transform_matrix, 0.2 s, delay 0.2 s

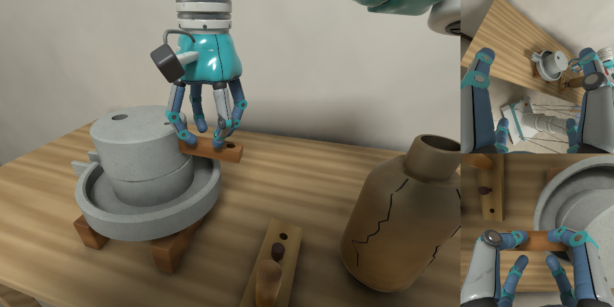R 440 -85 196, 0 1 -100, 98 18 1, 38, tips 0 -26 122, 26 0 123, 0 26 122, -27 0 123. L 412 494 455, 44 -69 -58, 36 -45 82, 126, tips 0 73 123, 73 0 123, 0 -73 123, -73 0 123. Base. Head -18 32. Camera 162 -27 337, 81 -26 -53, -30 -95 0
right matrix: -0.184 0.983 0.004 0.440 0.983 0.184 0.010 -0.085 0.010 0.005 -1.000 0.196; gripper: 0.038; thumb: 0.000 -0.026 0.122; index: 0.026 0.000 0.123; middle: 0.000 0.026 0.122; ring: -0.027 0.000 0.123
left matrix: 0.822 0.358 0.443 0.412 0.568 -0.454 -0.686 0.494 -0.045 0.816 -0.577 0.455; gripper: 0.126; thumb: 0.000 0.073 0.123; index: 0.073 0.000 0.123; middle: 0.000 -0.073 0.123; ring: -0.073 0.000 0.123
base: 0.000 0.000 0.000
head: -0.308 0.557

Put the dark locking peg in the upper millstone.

right matrix: -0.207 0.968 0.139 0.400 0.978 0.200 0.064 -0.090 0.034 0.149 -0.988 0.234; gripper: 0.043; thumb: 0.000 -0.028 0.123; index: 0.028 0.000 0.123; middle: 0.000 0.028 0.122; ring: -0.028 0.000 0.123
left index: 0.074 0.000 0.123; middle: 0.000 -0.073 0.124; ring: -0.073 0.000 0.122
head: -0.307 0.557
